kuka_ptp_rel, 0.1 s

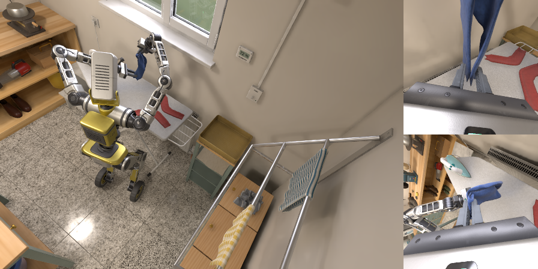R joints 125 12 -85 50 -48 89 24, 494 24 1240, 8 61 -79, 48 -72 -50, 6. L joints -40 136 38 120 -49 0 -24, 486 68 1033, 53 -73 -43, -83 -54 -11, 24. Torso joints 330. Base. Camera -681 -676 2195, 60 6 -80, 33 -93 18

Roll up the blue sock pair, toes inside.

R: PTP_REL {A1 0.01, A2 -0.06, A3 0.00, A4 0.05, A5 -0.01, A6 -0.07, A7 0.08}
R: GRIP(0.0)
